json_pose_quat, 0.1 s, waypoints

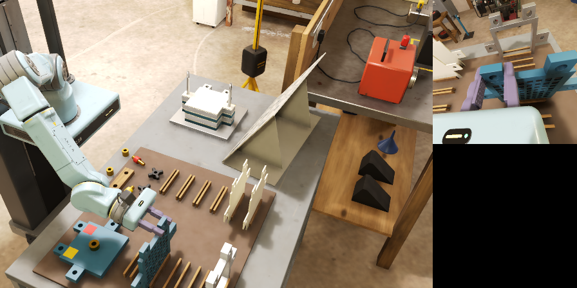R 694 -362 154, 98 0 -21, 0 -100 0, 27. Base. Camera 1027 -869 962, -28 69 -66, 91 40 4
{"arm": {"position": [0.694, -0.362, 0.154], "rotation": [0.000, 0.779, 0.000, 0.627], "gripper": 0.027}, "base": [0.000, 0.000, 0.000]}

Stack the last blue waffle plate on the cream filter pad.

{"arm": {"position": [0.685, -0.343, 0.194], "rotation": [0.003, 0.777, 0.002, 0.630], "gripper": 0.000}}
